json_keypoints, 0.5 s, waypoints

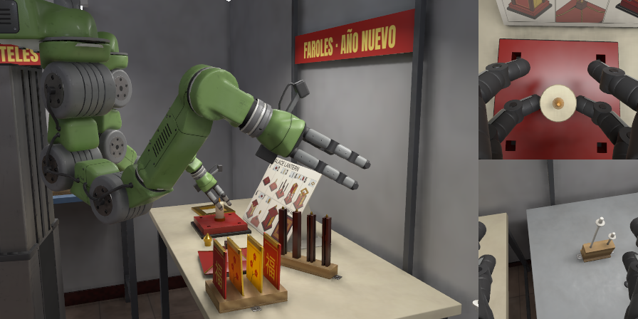R 545 -449 438, 87 0 -50, 0 -100 1, 126, tips 18 -74 147, 18 74 147, -18 74 147, -18 -74 147. L 457 577 104, 57 10 -82, 17 -99 0, 52, tips 18 34 147, 18 -34 147, -18 -23 143, -18 23 143. Base. Camera 267 -1170 576, 15 98 -17, 99 -15 -2
{"right": {"points": [441.0, -448.4, 498.4, 544.7, -375.6, 437.8, 545.0, -521.7, 438.7], "thumb": [18.4, -73.8, 146.7], "index": [18.4, 73.7, 146.7], "middle": [-18.4, 73.7, 146.7], "ring": [-18.4, -73.7, 146.7]}, "left": {"points": [389.1, 565.3, 202.1, 463.3, 541.8, 104.0, 451.2, 612.5, 104.1], "thumb": [18.4, 34.1, 146.7], "index": [18.4, -33.7, 146.7], "middle": [-18.4, -22.8, 143.4], "ring": [-18.4, 22.9, 143.0]}, "base": [0.0, 0.0, 0.000]}

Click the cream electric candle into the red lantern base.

{"right": {"points": [440.9, -448.5, 498.3, 544.6, -375.6, 437.7, 544.9, -521.7, 438.5], "index": [18.4, 73.6, 146.7], "middle": [-18.4, 73.6, 146.7]}, "left": {"points": [388.4, 565.0, 202.6, 462.2, 541.2, 104.2, 450.1, 612.2, 104.3], "thumb": [18.4, 34.2, 146.7], "index": [18.4, -33.9, 146.6], "middle": [-18.4, -32.3, 146.1], "ring": [-18.4, 29.3, 146.0]}}
